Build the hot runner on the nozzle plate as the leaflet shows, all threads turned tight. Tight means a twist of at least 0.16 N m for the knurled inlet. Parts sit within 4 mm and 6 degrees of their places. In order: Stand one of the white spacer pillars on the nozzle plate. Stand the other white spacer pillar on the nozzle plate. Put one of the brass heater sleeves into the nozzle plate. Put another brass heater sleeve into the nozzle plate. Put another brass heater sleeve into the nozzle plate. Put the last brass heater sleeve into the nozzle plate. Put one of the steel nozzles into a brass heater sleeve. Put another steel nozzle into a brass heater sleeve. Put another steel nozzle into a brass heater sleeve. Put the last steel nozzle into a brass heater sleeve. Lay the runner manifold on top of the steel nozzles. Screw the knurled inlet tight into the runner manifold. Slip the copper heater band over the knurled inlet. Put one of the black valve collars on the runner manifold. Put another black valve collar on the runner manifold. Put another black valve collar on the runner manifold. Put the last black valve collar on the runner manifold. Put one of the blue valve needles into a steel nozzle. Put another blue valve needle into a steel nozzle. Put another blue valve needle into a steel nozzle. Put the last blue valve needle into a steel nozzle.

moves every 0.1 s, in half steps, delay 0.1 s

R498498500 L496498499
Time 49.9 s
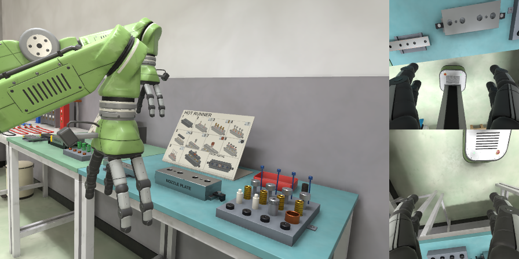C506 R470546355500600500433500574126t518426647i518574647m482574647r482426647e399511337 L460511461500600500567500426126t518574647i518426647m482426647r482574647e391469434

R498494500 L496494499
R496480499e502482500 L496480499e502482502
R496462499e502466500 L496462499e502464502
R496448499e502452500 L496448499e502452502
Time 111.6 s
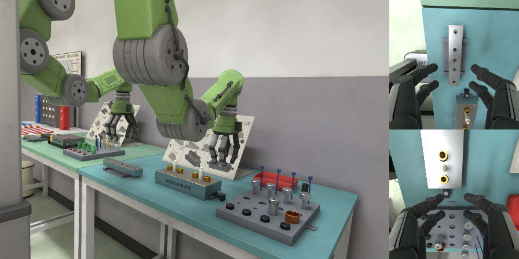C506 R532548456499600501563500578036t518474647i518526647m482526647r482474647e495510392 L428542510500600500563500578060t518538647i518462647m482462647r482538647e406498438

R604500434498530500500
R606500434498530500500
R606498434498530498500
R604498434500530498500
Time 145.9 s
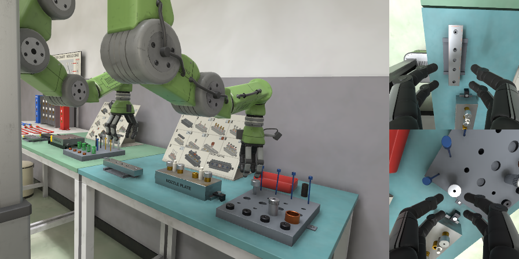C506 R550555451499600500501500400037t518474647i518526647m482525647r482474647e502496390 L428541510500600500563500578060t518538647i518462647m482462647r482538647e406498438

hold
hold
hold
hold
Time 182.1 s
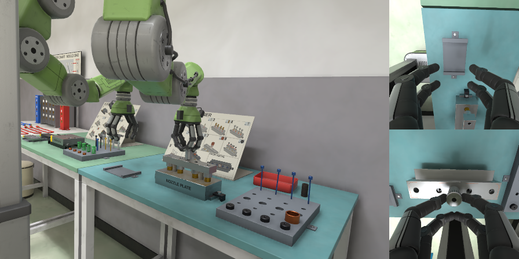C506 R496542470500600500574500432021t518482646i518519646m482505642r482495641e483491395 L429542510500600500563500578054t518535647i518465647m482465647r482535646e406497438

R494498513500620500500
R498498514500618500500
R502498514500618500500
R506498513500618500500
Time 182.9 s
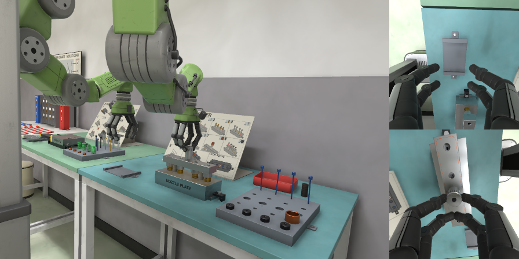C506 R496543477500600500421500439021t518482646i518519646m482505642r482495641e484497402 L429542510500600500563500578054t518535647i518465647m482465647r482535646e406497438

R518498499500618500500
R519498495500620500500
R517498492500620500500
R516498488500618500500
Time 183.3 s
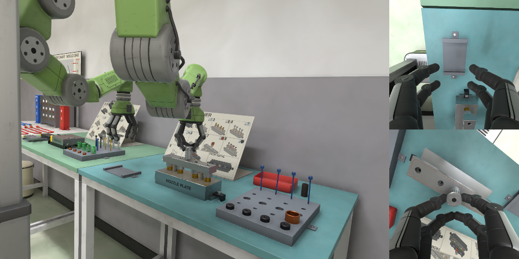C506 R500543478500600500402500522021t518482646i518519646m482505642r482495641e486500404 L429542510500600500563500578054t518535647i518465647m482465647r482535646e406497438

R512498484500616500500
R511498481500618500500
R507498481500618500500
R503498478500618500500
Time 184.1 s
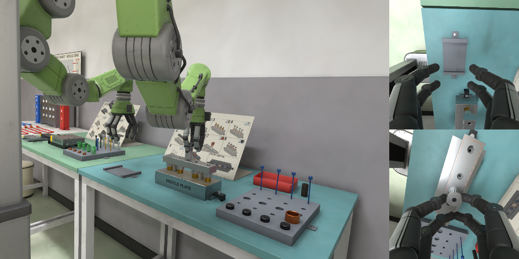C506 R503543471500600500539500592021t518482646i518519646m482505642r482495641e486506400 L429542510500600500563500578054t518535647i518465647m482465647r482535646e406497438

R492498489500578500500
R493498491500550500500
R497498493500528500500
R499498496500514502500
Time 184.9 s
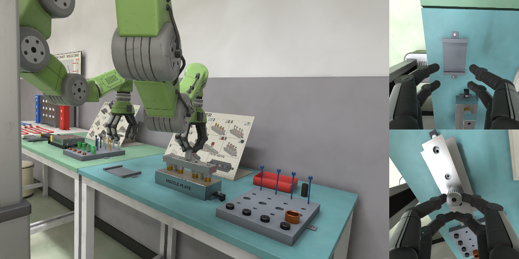C506 R501543469500600500586500550021t518482646i518519646m482505642r482495641e486507398 L429542510500600500563500578054t518535647i518465647m482465647r482535646e406497438

Rt500517493i500475489m500488494r500512494
Rt500506498i500491497m500496498r500504498
R501496496t500499500i500501500m500501500r500499500
Rt500499500i500501500m500501500r500499500
Rt500499500i500501500m500501500r500499500
R500498498500494500500t500498500i500502500m500502500r500498500
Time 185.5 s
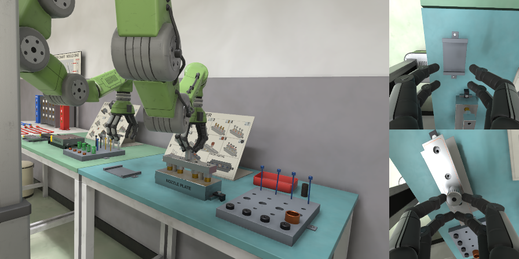C506 R501543469500600500586500551025t518480647i518521647m482507642r482493642e486508398 L429542510500600500563500578054t518535647i518465647m482465647r482535646e406497438

R504498501500464500500t500495500i500505500m500508501r500492501
R509496505500430500500t500495500m500513503r500487503
R511498510500404500500t500498500i500502500m500513504r500487504
R508498511500390500500m500509503r500490503
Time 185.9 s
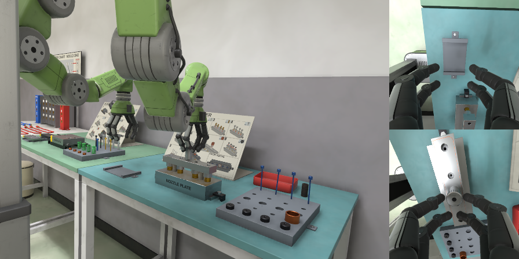C506 R502542470500600500570500571034t518475647i518525647m482514643r482486643e486506399 L429542510500600500563500578054t518535647i518465647m482465647r482535646e406497438

R506498513500384500500m500506502
R502498514500384500500r500497501
R498498516500384500500m500502500
R494498515502384500500
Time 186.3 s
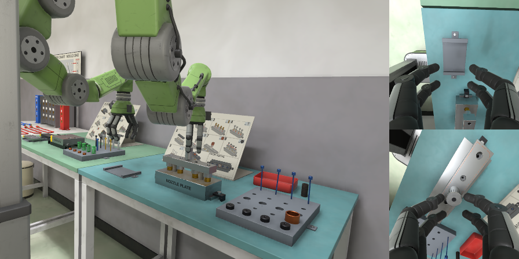C506 R503542473500600499495501600034t518475647i518526647m482524647r482476646e487503402 L429542510500600500563500578054t518535647i518465647m482465647r482535646e406497438

R492498513502384500500r500499500
R489498508500384500500
R485498506500382500500
R483498504500384500500
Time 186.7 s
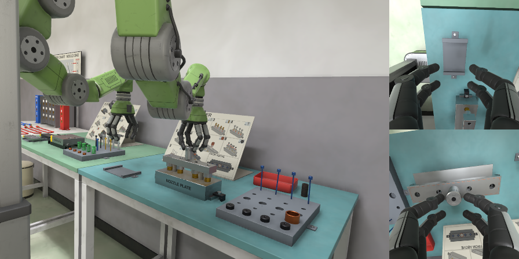C506 R501542477500600500421500561034t518475647i518526647m482525646r482475647e486499404 L429542510500600500563500578054t518535647i518465647m482465647r482535646e406497438

R484498500502384500500
R482498497502384500500
R483500492500384500500
R483498490500384500500
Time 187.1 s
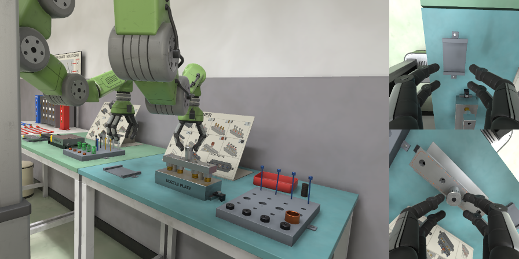C506 R498542477500600500402500480034t518475647i518526647m482525646r482475647e485497403 L429542510500600500563500578054t518535647i518465647m482465647r482535646e406497438

R488498486500382500500
R490498484500384500500
R493498481500384500500
R495500479500384500500
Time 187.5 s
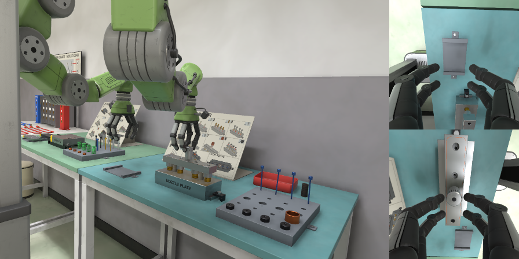C506 R495542475500600500451500413034t518475647i518526647m482525646r482475647e483495400 L429542510500600500563500578054t518535647i518465647m482465647r482535646e406497438

R499500480500384500500
R503498480500382500500
R507498481500384500500
R511498481500384500500
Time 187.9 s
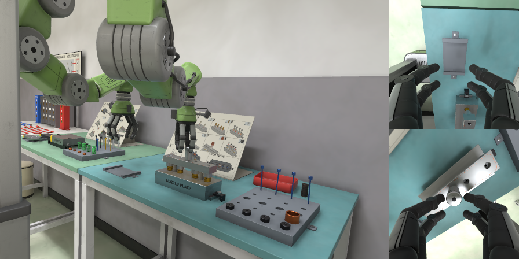C506 R494542472500600500535500406034t518475647i518526647m482525646r482475647e483492396 L429542510500600500563500578054t518535647i518465647m482465647r482535646e406497438

R514500486500384500500
R516500488500384500500t500503500i500497500m500498500r500503500
R515498492500396500500t500508500i500491500m500492500r500508500
R513498494500412500500t500502499i500497499m500497499r500503499
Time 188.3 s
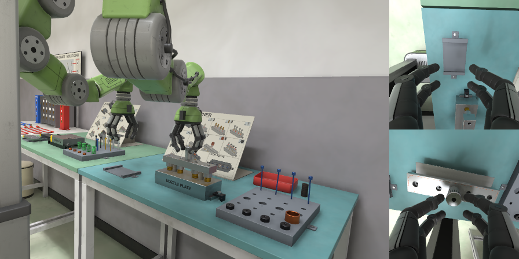C506 R497542469500600500594500465033t518476647i518525647m482524646r482475647e483489393 L429542510500600500563500578054t518535647i518465647m482465647r482535646e406497438

R508498497500448500500t500509497i500487496m500487496r500513496
R503500496500480500500t500517493i500476490m500477490r500523490
R500498498t500522490i500469485m500472486r500529486
Rt500521491m500481491r500519490
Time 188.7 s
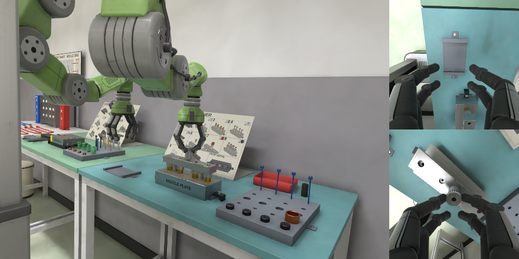C506 R499543469500600500600500506022t518481646i518519646m482510642r482490643e484487393 L429542510500600500563500578054t518535647i518465647m482465647r482535646e406497438

Rt500522491i500468485m500484493r500516492
hold
Rm500484492
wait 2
R496498497500528500500
R490498499500558500500
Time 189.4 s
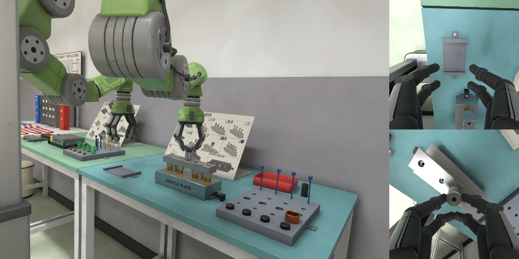C506 R499542469500600500600500506021t518482646i518519646m482505641r482494641e484487393 L429542510500600500563500578054t518535647i518465647m482465647r482535646e406497438

R486498500500588500500
R485500504502608500500
R485500508502616500500
R486498510500618500500
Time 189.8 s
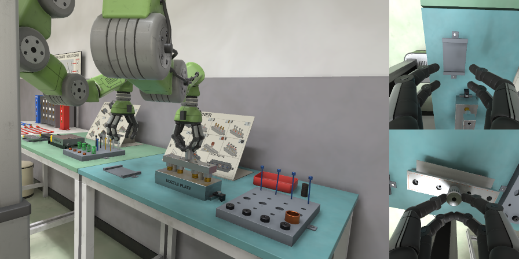C506 R496542469500600500586500449021t518482646i518519646m482505641r482494641e483490394 L429542510500600500563500578054t518535647i518465647m482465647r482535646e406497438

R492498513500618500500
R494500515500618500500
R498498516500618500500
R502498514500618500500
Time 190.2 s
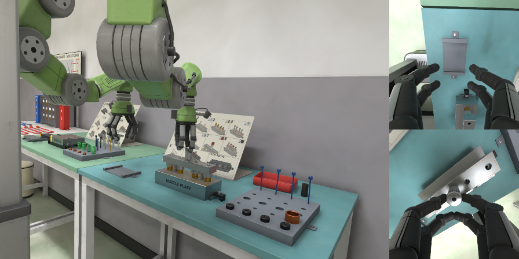C506 R494543473500600500517500401021t518482646i518519646m482505641r482494641e483494397 L429542510500600500563500578054t518535647i518465647m482465647r482535646e406497438

R506500515502618500500
R510500514502620500500
R513498510500620500500
R515500506500618500500
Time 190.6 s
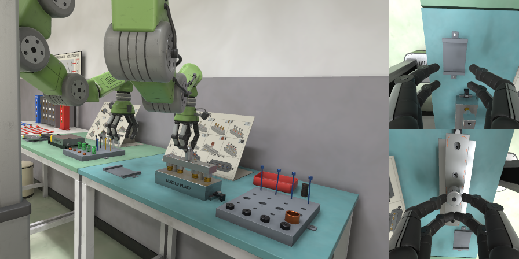C506 R495543476500600500435500424021t518482646i518519646m482505641r482494641e484496401 L429542510500600500563500578054t518535647i518465647m482465647r482535646e406497438

R518500503500618500500
R518498499500618500500
R519498495500618500500
R517498492500618500500
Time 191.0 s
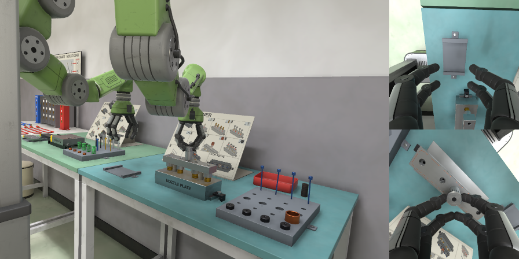C506 R499543478500600500400500500021t518482646i518519646m482505641r482494641e485498404 L429542510500600500563500578054t518535647i518465647m482465647r482535646e406497438

R516500488500618500500
R514498484500618500500
R511498481500618500500
R507500481500618500500
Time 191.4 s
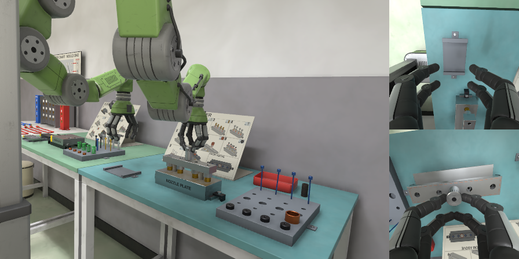C506 R502543476500600500436500577021t518482646i518519646m482505641r482494641e487502403 L429542510500600500563500578054t518535647i518465647m482465647r482535646e406497438

R503500478500618500500
R499500478500618500500
R495500479500618500500
R491498480500616500500
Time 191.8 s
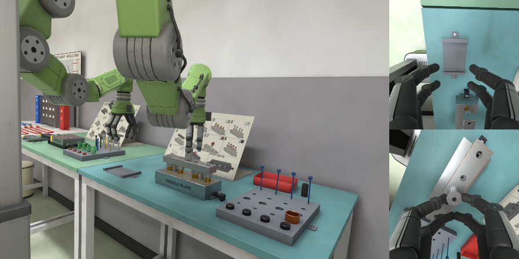C506 R503543472500600500518500598021t518482646i518519646m482505641r482494641e487505401 L429542510500600500563500578054t518535647i518465647m482465647r482535646e406497438

R490498484500598500500
R492500489500576500500
R493498493500550500500
R497498495500530500500
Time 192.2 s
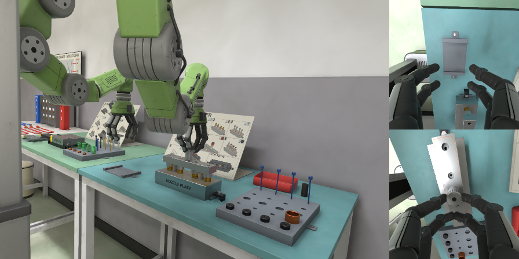C506 R501543469500600500578500562021t518482646i518519646m482505641r482494641e486508399 L429542510500600500563500578054t518535647i518465647m482465647r482535646e406497438

R499498496500514500500
hold
hold
Rt500517493i500475489m500488494r500513494
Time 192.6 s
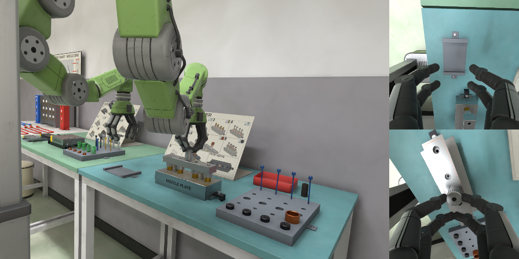C506 R501543469500600500586500550021t518482646i518519646m482505641r482494641e486508399 L429542510500600500563500578054t518535647i518465647m482465647r482535646e406497438

Rt500506498i500491497m500496498r500505498
Rt500499500i500501500m500501500r500499500
Rt500499500i500501500m500501500
Rt500499500i500501500m500501500r500498500
R500498498500494500500t500498500i500502500m500502500r500498500
R504498501500464500500t500495500i500505500m500508501r500492501
R509500505500430500500t500495500m500513503r500488503
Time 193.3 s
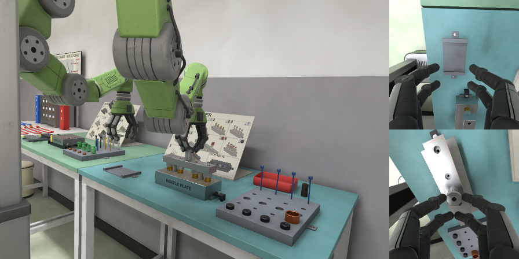C506 R501543469500600500584500555028t518478646i518522647m482508642r482491642e486508399 L429542510500600500563500578054t518535647i518465647m482465647r482535646e406497438

R511498510500404500500t500498500i500502500m500513504r500488504
R508498511500390500500m500510503r500491503
R506498513500384500500m500506502r500494502
R504498515500384500500
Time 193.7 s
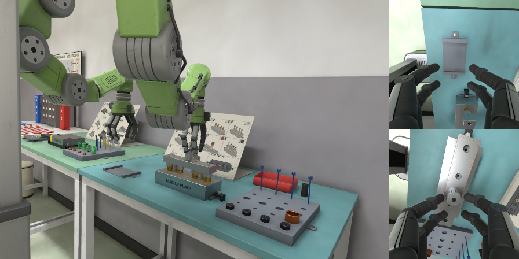C506 R503543472500600500527500596035t518475647i518526647m482522646r482478646e487506401 L429542510500600500563500578054t518535647i518465647m482465647r482535646e406497438

R500498516500384500500
R494498513502384500500m500501500r500499500
R490498511502384500500m500501500
R486498510500384500500
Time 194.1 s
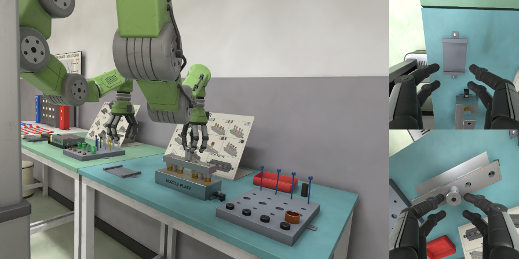C506 R502543476500600500444500583034t518475647i518526647m482524647r482476647e487502403 L429542510500600500563500578054t518535647i518465647m482465647r482535646e406497438

R485498508500384500500
R485498504500382500500
R484498500500382500500
R482498497502384500500
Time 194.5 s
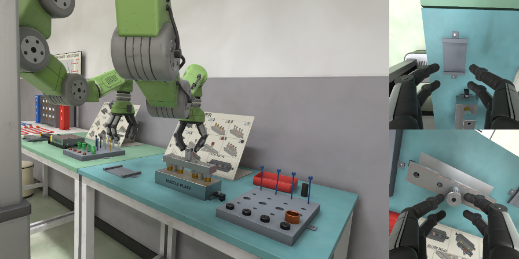C506 R499543478500600499401500511034t518475647i518526647m482525647r482475647e486499404 L429542510500600500563500578054t518535647i518465647m482465647r482535646e406497438

R481500491502384500500
R484498488500384500500
R488498486500384500500
R490498484500384500500
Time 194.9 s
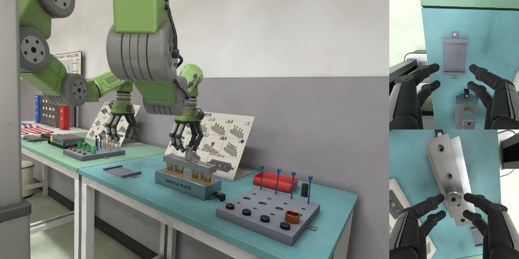C506 R496543476500600500426500432034t518475647i518526647m482525647r482475647e484497402 L429542510500600500563500578054t518535647i518465647m482465647r482535646e406497438

R493500481500384500500
R495498479500384500500
R499498480500384500500
R503498480500384500500
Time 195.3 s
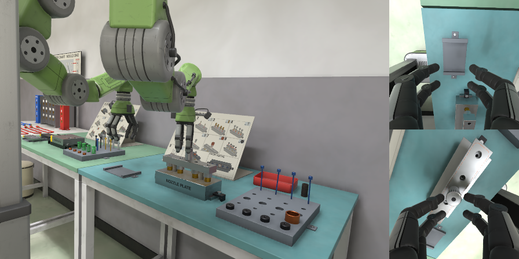C506 R494543473500600500503500400034t518475647i518526647m482525647r482475647e483495398 L429542510500600500563500578054t518535647i518465647m482465647r482535646e406497438

R507500481500384500500
R510500483500382500500
R514500486500382500500
R516498488500386500500t500503500i500497500m500497500r500503500
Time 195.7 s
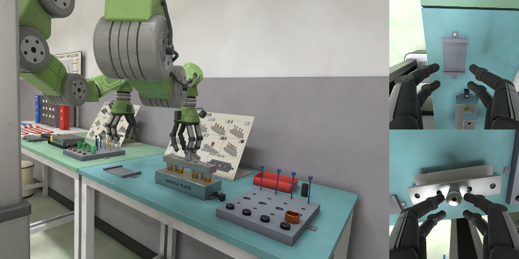C506 R496543470500600500578500437034t518475647i518526647m482525647r482475647e483493395 L429542510500600500563500578054t518535647i518465647m482465647r482535646e406497438

R516498490500396500500t500508500i500491500m500492500r500508500
R513498494500412500500t500503500i500497500m500498500r500502500
R508500497500448500500t500507498i500490497m500490497r500510497
R504498499500482500500t500514494i500479491m500480491r500520491
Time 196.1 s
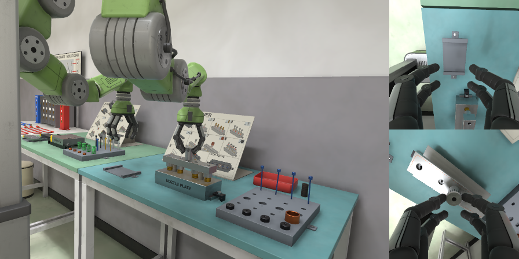C506 R499543469500600500600500502026t518479647i518521647m482520646r482480647e484489393 L429542510500600500563500578054t518535647i518465647m482465647r482535646e406497438

R500498498t500522490i500469485m500470485r500530485
Rm500478489r500522489
Rt500523490i500469485m500484492r500517492
hold
Rm500484492
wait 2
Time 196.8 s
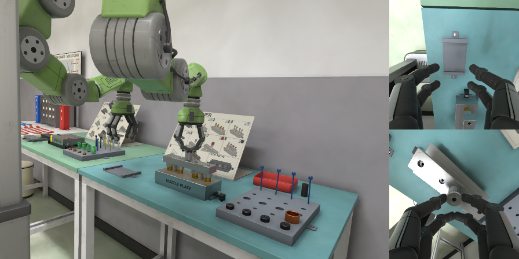C506 R499543469500600500600500506022t518482646i518519646m482506641r482495641e484489393 L429542510500600500563500578054t518535647i518465647m482465647r482535646e406497438

R496498497500526500500
R490498499500558500500e498488500 Le500502502
R488498500502586500500
R485498504502606500500
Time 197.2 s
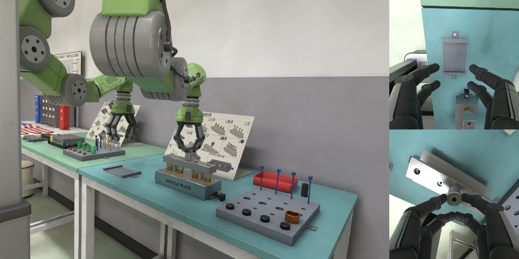C506 R498543469500600500597500478022t518482646i518519646m482506641r482495641e484488393 L429542510500600500563500578054t518535647i518465647m482465647r482535646e406497438

R485498508500616500500
R486498510500618500500
R492498513500620500500
R494498515500620500500
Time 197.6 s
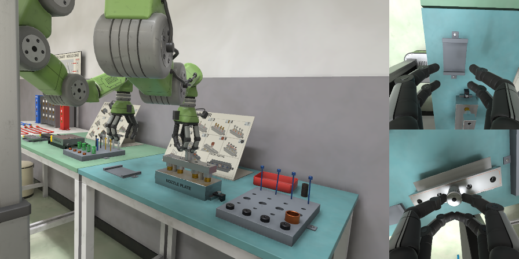C506 R495543471500600500548500412022t518482646i518519646m482506641r482495641e483491395 L429542510500600500563500578054t518535647i518465647m482465647r482535646e406497438

R498498514500618500500
R502498514502618500500
R506498513500618500500
R510498512500618500500
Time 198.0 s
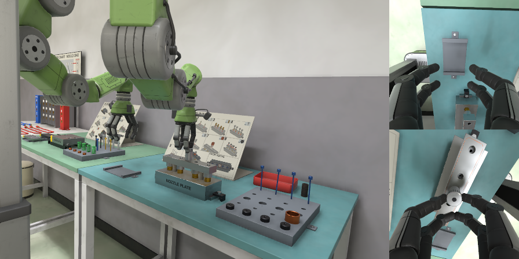C506 R495543475500600500464500407022t518482646i518519646m482506641r482495641e483494399 L429542510500600500563500578054t518535647i518465647m482465647r482535646e406497438

R513500510500618498500
R515498506500618498500
R518498503500618500500
R518498499502620500500
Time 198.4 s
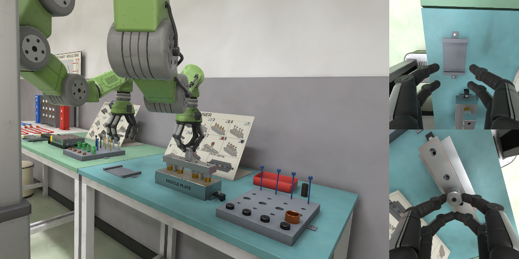C506 R497543478500600500405500468022t518482646i518519646m482506641r482495641e484496403 L429542510500600500563500578054t518535647i518465647m482465647r482535646e406497438

R519498495500620500500
R517498492500618500500
R516498488500618500500
R512498484500618500500
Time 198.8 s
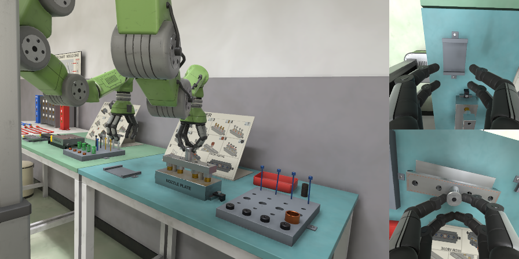C506 R501543477500600500415500552022t518482646i518519646m482506641r482495641e486499404 L429542510500600500563500578054t518535647i518465647m482465647r482535646e406497438

R511498481500618500500
R507498481500618500500
R503498480500618500500
R499498478500618500500
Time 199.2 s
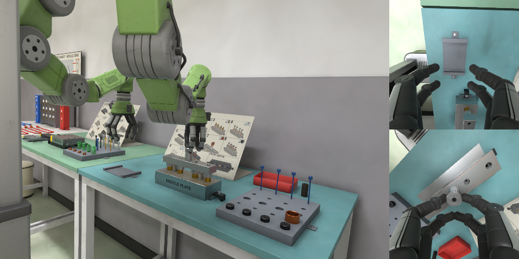C506 R503543474500600500485500599022t518482646i518519646m482506641r482495641e487503402 L429542510500600500563500578054t518535647i518465647m482465647r482535646e406497438

R495498479500618500500
R493500481500614500500
R490498484500598500500
R492498489500578500500
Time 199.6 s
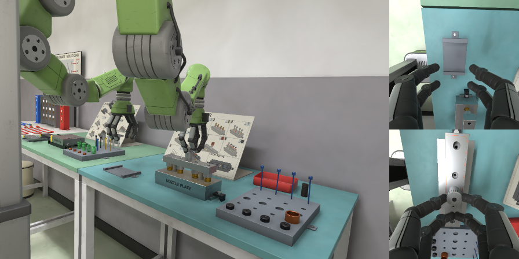C506 R502543470500600500564500577021t518482646i518520646m482506641r482495641e486506399 L429542510500600500563500578054t518535647i518465647m482465647r482535646e406497438

R495498493500552500500
R497498495500530500500
hold
hold
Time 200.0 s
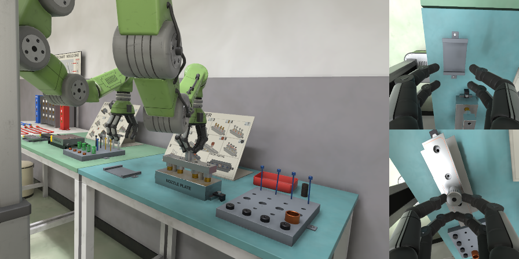C506 R501543469500600500586500551022t518482646i518520646m482506641r482495641e486508398 L428542510500600500563500578054t518535647i518465647m482465647r482535646e406497438

hold
Rt500511496i500483494m500491496r500509496
R501496496t500501500i500499500m500499500r500501500
Rt500499500i500501500m500501500r500499500
Rt500499500i500501500m500501500r500499500
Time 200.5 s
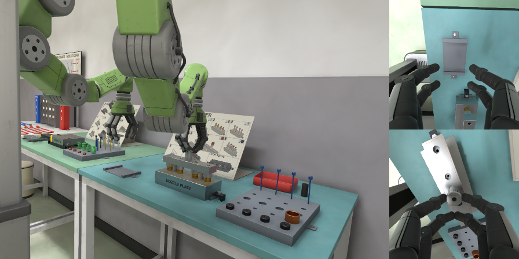C506 R501543469500600500586500551024t518480647i518521647m482507642r482494642e486508398 L429542510500600500563500578054t518535647i518465647m482465647r482535646e406497438

Rt500499499i500501499m500502499r500498499
R500498498500496500500t500498500i500502500m500502500r500498500
R504500501500468500500t500495500i500505500m500510502r500489502
R510500503500434500500i500504500m500513504r500486504
R511498508500410500500t500498500i500501500m500512503r500487503
